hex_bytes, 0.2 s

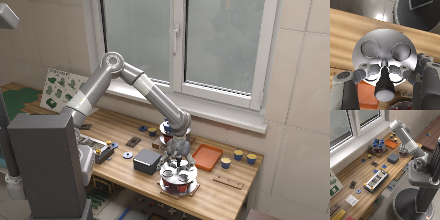R 63 989 1218, 0 100 0, -94 -1 35, 20, tips 0 -23 158, 30 94 177, 0 19 161, -30 95 176. Base. Camera 1098, 0 48 88, 100 0 0

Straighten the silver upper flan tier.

800800800800800800CAC8007AA8028008797C68008687F98008747C7800800800
